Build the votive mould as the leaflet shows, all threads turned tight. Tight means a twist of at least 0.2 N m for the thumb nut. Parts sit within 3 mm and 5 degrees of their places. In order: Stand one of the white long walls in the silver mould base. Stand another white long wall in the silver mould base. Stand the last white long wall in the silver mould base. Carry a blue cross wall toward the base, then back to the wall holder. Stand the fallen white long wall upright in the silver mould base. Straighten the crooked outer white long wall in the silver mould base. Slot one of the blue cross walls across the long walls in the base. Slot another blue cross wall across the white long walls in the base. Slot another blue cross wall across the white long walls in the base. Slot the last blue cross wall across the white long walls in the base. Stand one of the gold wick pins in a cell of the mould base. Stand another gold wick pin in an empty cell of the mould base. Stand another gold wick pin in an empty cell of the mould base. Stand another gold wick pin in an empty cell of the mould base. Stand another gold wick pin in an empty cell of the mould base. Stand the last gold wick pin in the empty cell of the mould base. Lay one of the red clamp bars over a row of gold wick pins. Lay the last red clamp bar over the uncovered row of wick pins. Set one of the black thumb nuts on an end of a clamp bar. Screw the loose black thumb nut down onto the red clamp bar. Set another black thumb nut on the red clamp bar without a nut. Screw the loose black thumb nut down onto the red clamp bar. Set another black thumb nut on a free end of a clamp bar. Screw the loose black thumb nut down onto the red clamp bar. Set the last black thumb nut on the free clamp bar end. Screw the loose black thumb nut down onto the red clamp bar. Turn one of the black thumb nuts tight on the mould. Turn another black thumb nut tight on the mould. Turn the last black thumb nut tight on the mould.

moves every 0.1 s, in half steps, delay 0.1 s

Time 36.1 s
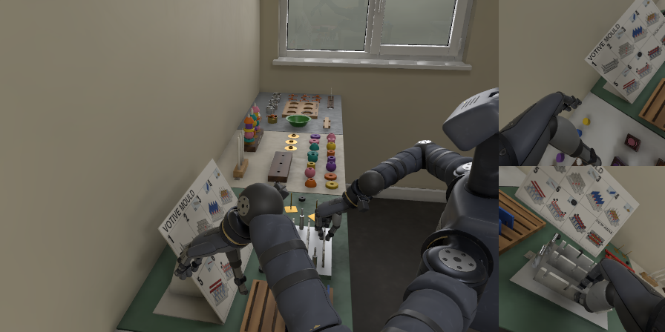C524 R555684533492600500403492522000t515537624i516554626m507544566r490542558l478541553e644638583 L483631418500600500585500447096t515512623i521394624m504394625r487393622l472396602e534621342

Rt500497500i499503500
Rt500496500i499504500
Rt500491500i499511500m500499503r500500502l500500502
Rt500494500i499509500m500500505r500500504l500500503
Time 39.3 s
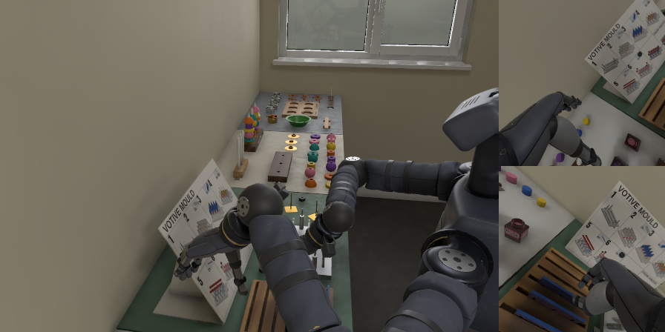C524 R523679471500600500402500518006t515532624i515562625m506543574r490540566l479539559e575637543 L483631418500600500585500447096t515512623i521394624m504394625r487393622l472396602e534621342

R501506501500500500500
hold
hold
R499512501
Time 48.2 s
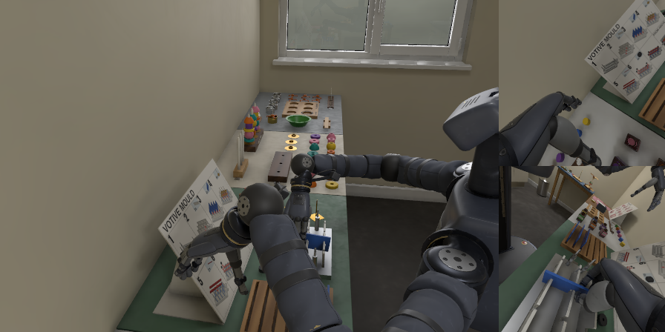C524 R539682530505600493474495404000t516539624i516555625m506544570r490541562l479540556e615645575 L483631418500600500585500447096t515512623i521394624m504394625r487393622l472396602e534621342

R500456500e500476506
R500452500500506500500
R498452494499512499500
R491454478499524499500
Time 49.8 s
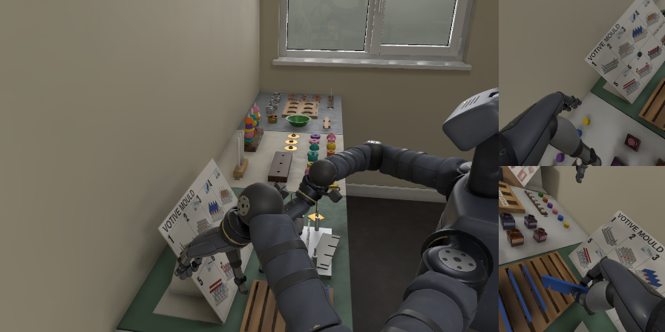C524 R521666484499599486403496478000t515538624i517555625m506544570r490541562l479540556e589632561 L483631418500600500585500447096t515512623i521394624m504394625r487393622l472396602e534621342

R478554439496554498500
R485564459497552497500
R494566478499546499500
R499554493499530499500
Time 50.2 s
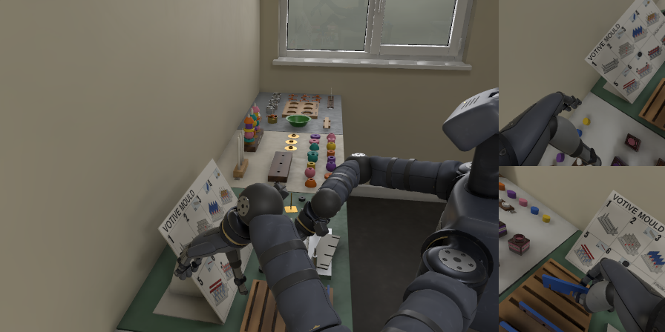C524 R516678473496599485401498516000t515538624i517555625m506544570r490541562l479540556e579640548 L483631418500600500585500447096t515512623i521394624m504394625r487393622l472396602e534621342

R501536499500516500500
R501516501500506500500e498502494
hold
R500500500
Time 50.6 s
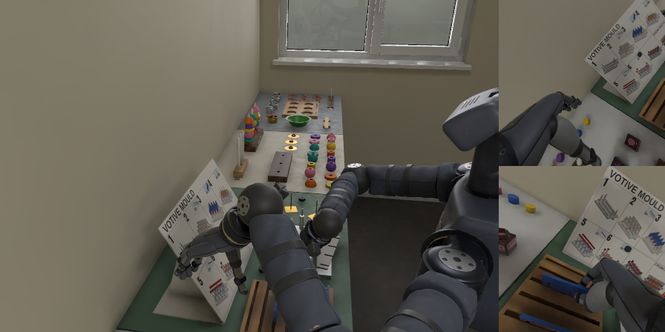C524 R516685473494599485404498526000t515538624i517555625m506544570r490541562l479540556e579642547 L483631418500600500585500447096t515512623i521394624m504394625r487393622l472396602e534621342

hold
hold
hold
hold
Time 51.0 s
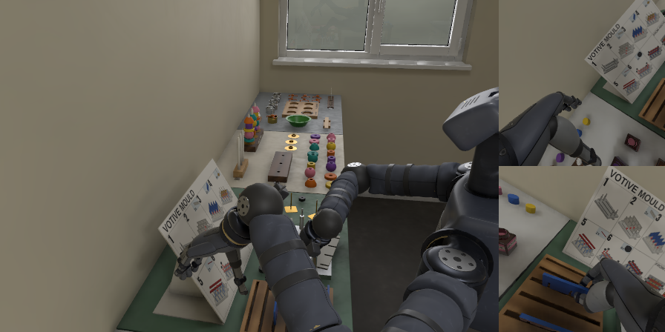C524 R516685472494599485403498526000t515538624i517555625m506544570r490541562l479540556e579642547 L483631418500600500585500447096t515512623i521394624m504394625r487393622l472396602e534621342

hold
Rt502504499i500498499
hold
hold
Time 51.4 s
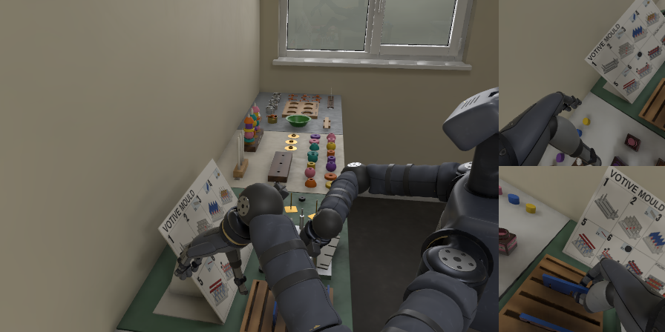C524 R516685472494599485403498526000t516538624i516555625m506544570r490541562l479540556e579642547 L483631418500600500585500447096t515512623i521394624m504394625r487393622l472396602e534621342

R500500503496500501500
R500502503491500502500
R500504506484500503500
R501506507480500505500
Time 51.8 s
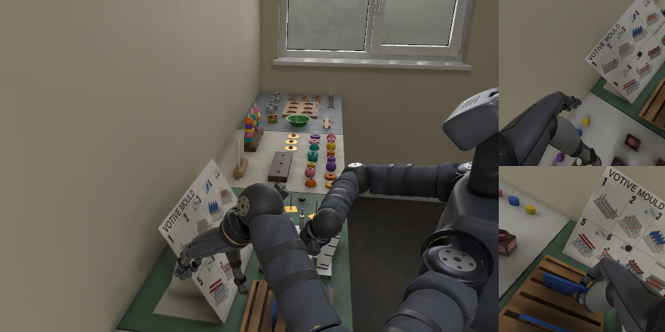C524 R516685473493598481403498526000t516539624i516555625m506544570r490541562l479540556e581644549 L483631418500600500585500447096t515512623i521394624m504394625r487393622l472396602e534621342

R500506508477500504500
R501506507479500503500
R501506504481500503500
R500506503489500502500t499503499
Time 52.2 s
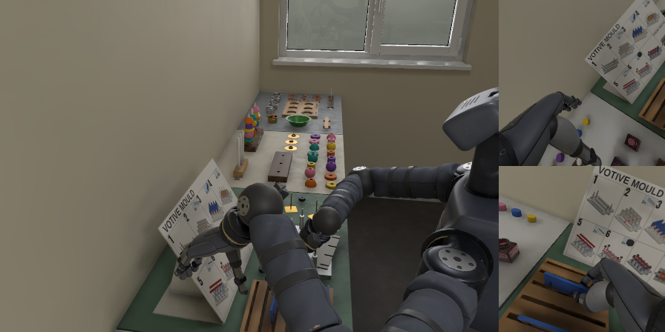C524 R516686474491594466403500526000t516539624i516556625m506544570r490541562l479540556e587649554 L483631418500600500585500447096t515512623i521394624m504394625r487393622l472396602e534621342

R500508500
R499508501
R500508500
R500510500503500500500
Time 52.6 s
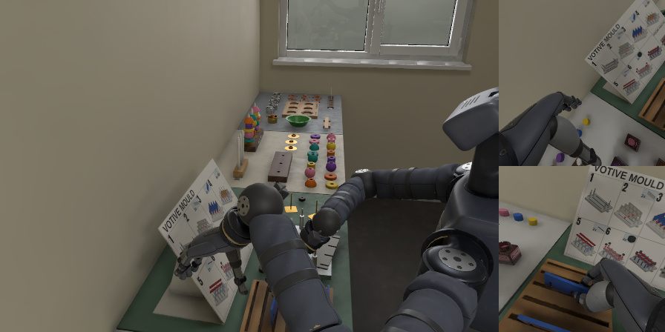C524 R516688474490592463403500526000t515539624i516555625m506544570r490541562l479540556e588651554 L483631418500600500585500447096t515512623i521394624m504394625r487393622l472396602e534621342

R501512499
R501514499504500499500
R501518499
R500520500
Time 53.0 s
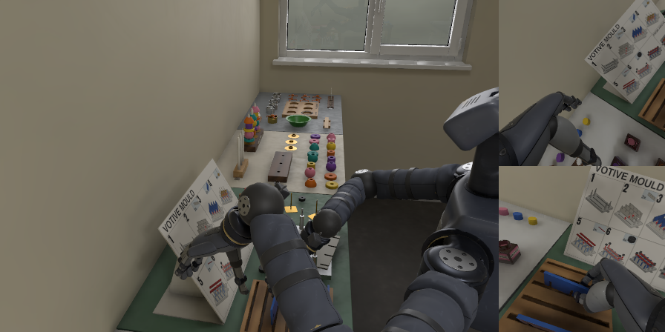C524 R516688474489593465403499526000t516538624i516555625m506544569r490541561l479540556e587651553 L483631418500600500585500447096t515512623i521394624m504394625r487393622l472396602e534621342

R501518499
R501518499
hold
hold
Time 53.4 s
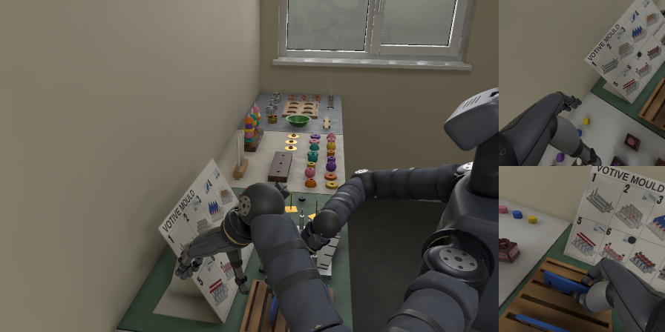C524 R516688474489593466403498526000t516538624i516555625m506544569r490541560l479540556e587651553 L483631418500600500585500447096t515512623i521394624m504394625r487393622l472396602e534621341

R501514499
R501510499
R501510499497496500500
R501508499499492501500
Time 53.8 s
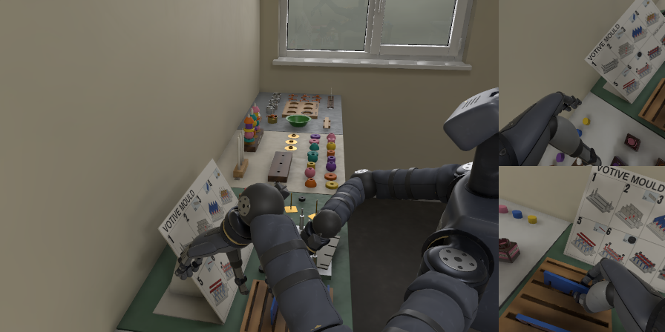C524 R516688474490593466403498525000t516538624i516555625m506544569r490541560l479540556e587651554 L483631418500600500585500447096t515512623i521394624m504394625r487393622l472396602e534621342

R503508497500492503500e504494507
R501508499501494501500e501494504
R501508499
hold
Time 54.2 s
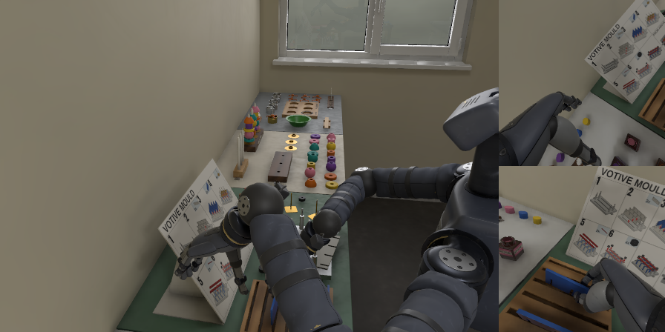C524 R516688473490594466402497520000t516538624i516555625m506544569r490541561l479540556e587649554 L483631418500600500585500447096t515512623i521394624m504394625r487393622l472396602e534621342

hold
R501508499499500499500
R501508499497502497500
hold
hold
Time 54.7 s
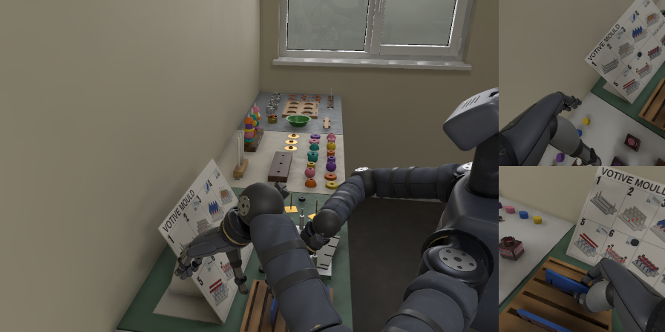C524 R516688473490593465402498521000t515538624i516555625m506544569r490541561l479540556e587649554 L483631418500600500585500447096t515512623i521394624m504394625r487393622l472396602e534621342

R500504500
R500500500
R500496500
R501492499
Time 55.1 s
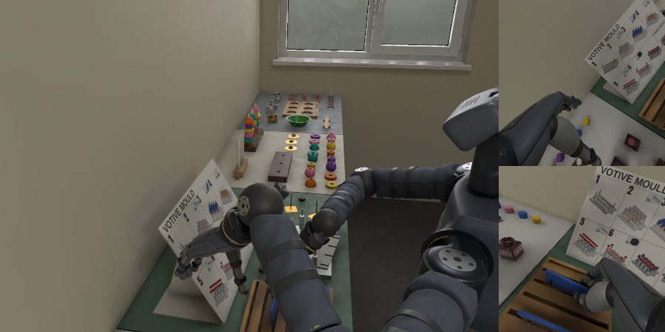C524 R516688473491593465402498521000t515538624i516555625m506544569r490541561l479540556e587649554 L483631418500600500585500447096t515512623i521394624m504394625r487393622l472396602e534621342

hold
hold
hold
R500500500500498500500
R501500501501496501500
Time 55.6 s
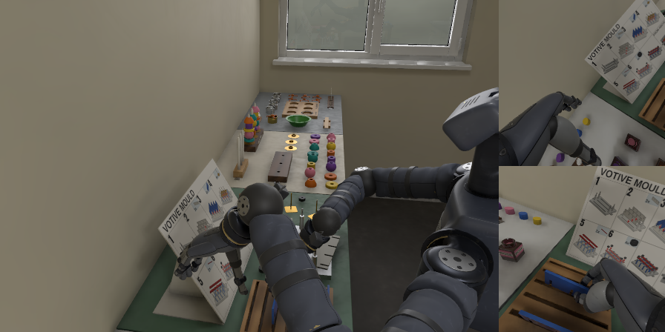C524 R516687473491593465402498521000t515538624i516555625m506544569r490541561l479540556e587649554 L483631418500600500585500447096t515512623i521394624m504394625r487393622l472396602e534621342

R500500503501494501500
hold
R500502500
R500504500
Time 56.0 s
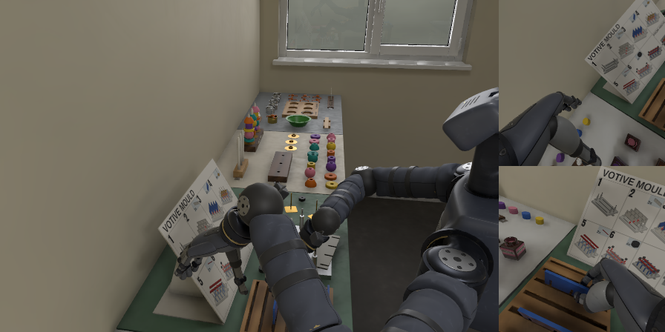C524 R516687473491593465402498518000t515538624i516555625m506544569r490541561l479540556e587649555 L483631418500600500585500447096t515512623i521394624m504394625r487393622l472396602e534621342

R500506500
R500506500
R501508499
R501508499
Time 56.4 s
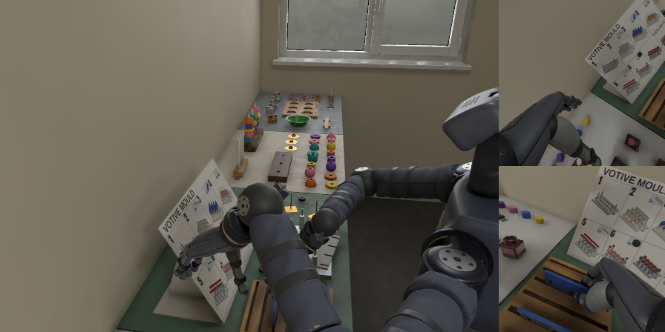C524 R516689473491593465402498518000t515538624i516555625m506544569r490541561l479540556e588650555 L483631418500600500585500447096t515512623i521394624m504394625r487393622l472396602e534621342

R501508499503498500500
R500508500
R500508500
hold
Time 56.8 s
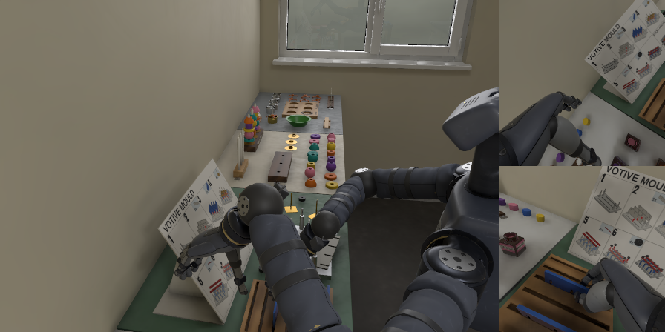C524 R516691473492594466402497517000t515538624i516555625m506544569r490541561l479540556e588650554 L483631418500600500585500447096t515512623i521394624m504394625r487393622l472396602e534621342

hold
hold
Rt500502500i500499500
Rt500501500i500499500
Rt500498500i500501500
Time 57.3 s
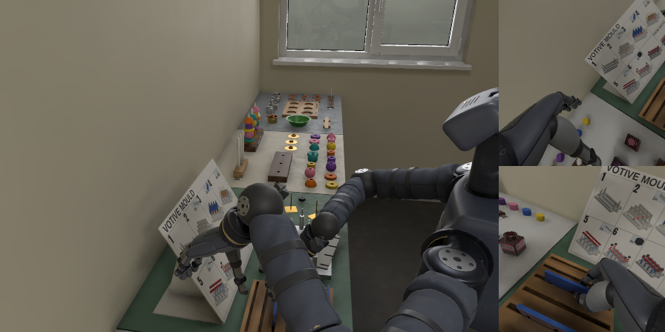C524 R516691473492594466402497517000t515538624i516556625m506544569r490541561l479540556e588650554 L483631418500600500585500447096t515512623i521394624m504394625r487393622l472396602e534621342

Rt500497500i500503500
Rt500496500i499504500
Rt500492500i499508500m500500501r500500501l500500501
Rt500492500i499507500m500500502r500500502l500500502
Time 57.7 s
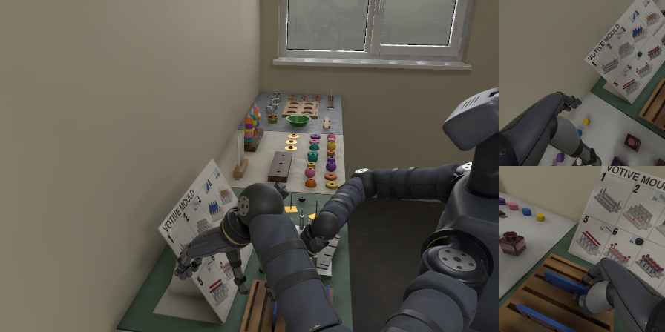C524 R516691473492594466402497517003t515533624i516560625m506544570r490541562l479540556e588650554 L483631418500600500585500447096t515512623i521394624m504394625r487393622l472396602e534621342

Ri499506500m500500502r500499503l500499502
Rm500500502r500499503l500499502
Rm500500502
Rm500500502l500500501
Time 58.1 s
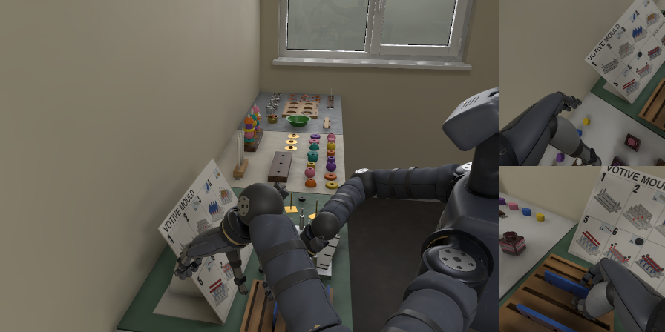C524 R516691473492594466402497517012t515528624i515565625m506544572r490540565l478539558e588650554 L483631418500600500585500447096t515512623i521394624m504394625r487393622l472396602e534621342

Ri500501500m500500502r500500501
Rm500500502l501500501
Rm500500502
hold
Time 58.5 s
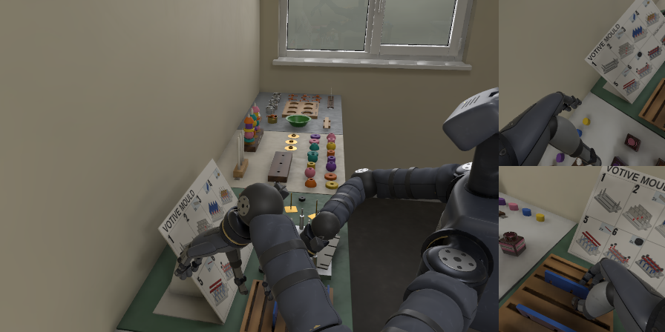C524 R516690473491594467402497517012t515527624i515566625m506544574r490540566l479539559e588650554 L483631418500600500585500447096t515512623i521394624m504394625r487393622l472396602e534621342

R500498500 L500498500
R500490500e500486500 L500488500e500488500
R500476500m499500501e500472500 L500474500e500474500
R500462500e500460500 L501460501e500460500
R501452501m500500499e500456500 L501452501e499456501
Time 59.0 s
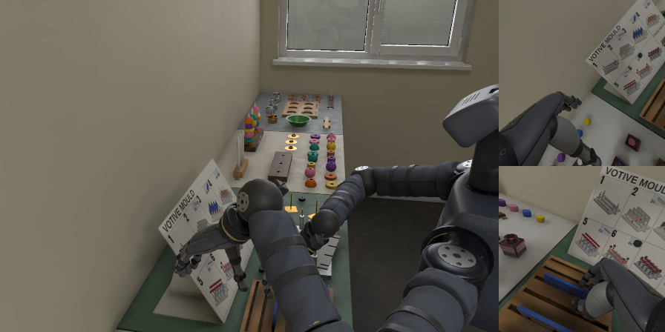C524 R516687473492594466402497517012t515527624i515566625m506543575r490540566l479539560e588645554 L482628418500600500585500447096t515512623i521394624m504394625r487393622l472396602e534616342

R500446500e499452501 L500446500e497454503
R500450500e499454501 L500452500e499458501
R501456499e500458500 L500456500e499460501
R501460499e500460500 L500458500e500458500
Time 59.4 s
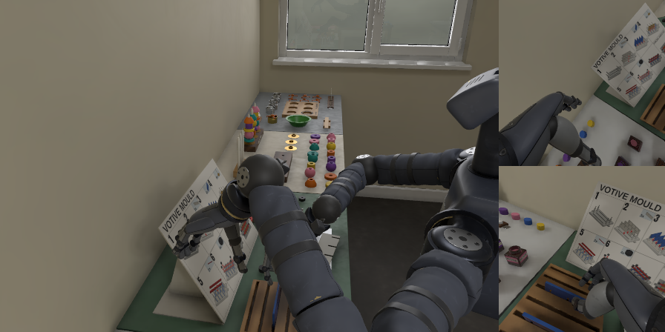C524 R516676473491594466402497517013t515527624i515566625m506544574r490540566l479539560e587635555 L483617418500600500585500447096t515512623i521394624m504394625r487393622l472396602e533607342

R500462500e500462500 L500462500e501460499
R500462500e500462500 L501460501e500464500
R500460500e500460500 L501460501e500462500
R500460500e500460500 L500460500e501460499
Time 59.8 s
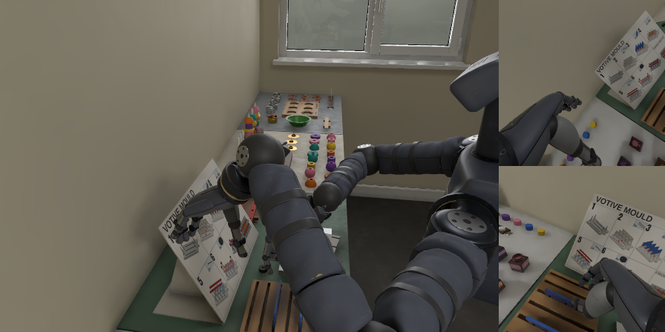C524 R516668473492594466402497517013t515527624i515566625m506544574r490540566l479539560e587627555 L483608418500600500585500447096t515512623i521394624m504394625r487393622l472396602e533599342

R501462501e500462500 L500462500e501460499
R501464501e500464500 L500464500e501464499
R500464500e500464500 L500464500e500466500
R500464500e500464500 L500464500e500464500
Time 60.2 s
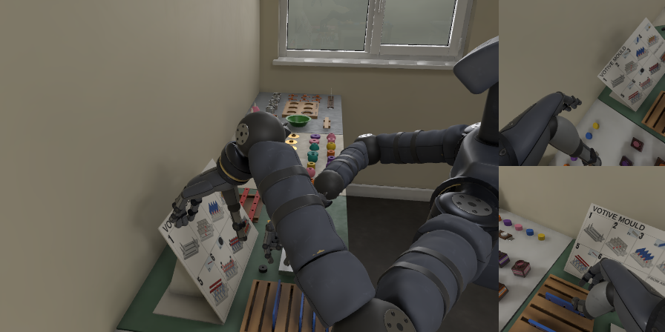C524 R516660473492594466402497517013t515527624i515566625m506544574r490540566l479539560e587619555 L483600418500600500585500447096t515512623i521394624m504394625r487393622l472396602e533591342

R500466500e501464499 L500466500e501464499
R500474500e503468500 L503474500e506464495
Re501482499 L503488500e506476495
hold
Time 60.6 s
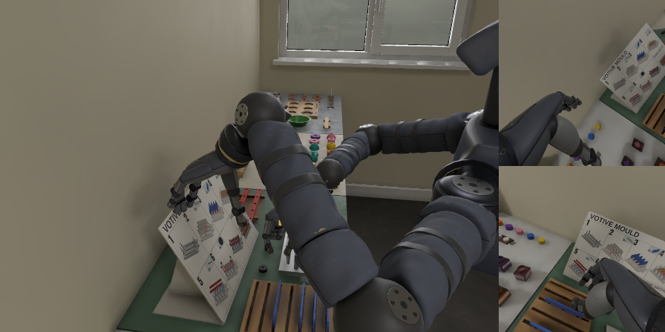C524 R516653473492594466402497517013t515527624i515566625m506544574r490540566l479539560e588613554 L483594418500600500585500447096t515512623i521394624m504394625r487393622l472396602e534584341

hold
hold
hold
hold
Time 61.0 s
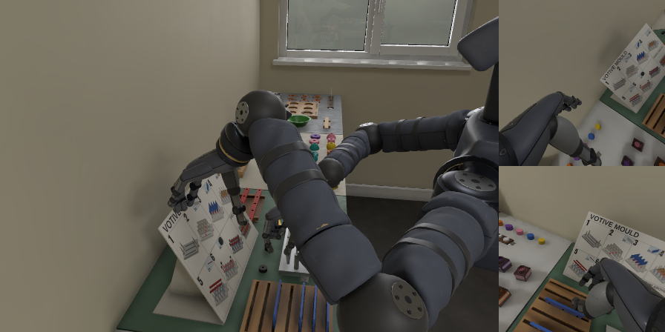C524 R516654473492594466402497517013t515527624i515566625m506544574r490540566l479539560e588613554 L483594418500600500585500447096t515512623i521394624m504394625r487393622l472396602e534584341

hold
hold
R509502510503502503500
R520506522505504506500
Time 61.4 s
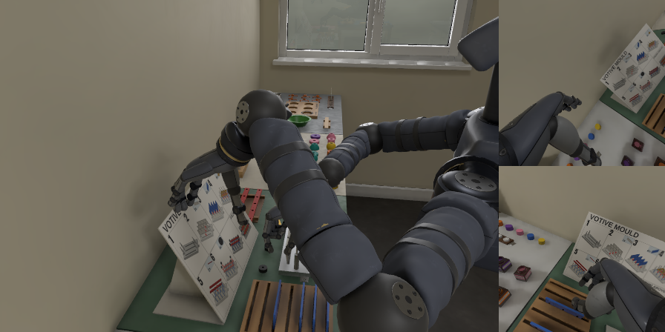C524 R516653473491594467402497517013t515527624i515566625m506544574r490540566l479539560e588613555 L483594418500600500585500447096t515512623i521394624m504394625r487393622l472396602e534584341

R537514539508506512500
R552518555513510518500 L501498501
R564524569516512521500e565518546
R568528573517512522500e577522547
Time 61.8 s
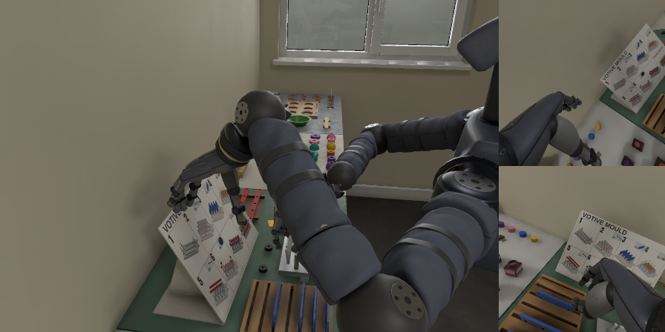C524 R525656483480595475404485522013t515527624i515566625m506544574r490540566l479539560e599617563 L483594418500600500585500447096t515512623i521394624m504394625r487393622l472396602e534584342

R569532575518512524500e584526543
R568532573518512524500e590528538
R568532573518512524500e593524532
R568534573518512524500e598522525
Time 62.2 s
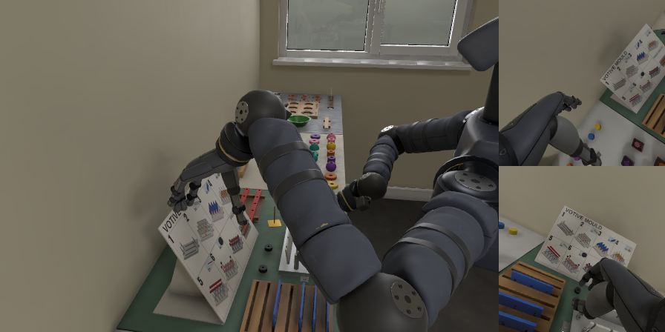C524 R539663499462592490410466527013t515527624i515566625m506544574r490540566l479539560e618622571 L483594418500600500585500447096t515512623i521394624m504394625r487393622l472396602e534584342

R568536573520512525500e599518521
R565540573520512525500e597514516
R564542572518512524500e592510510
R563546570518512524500e583508503
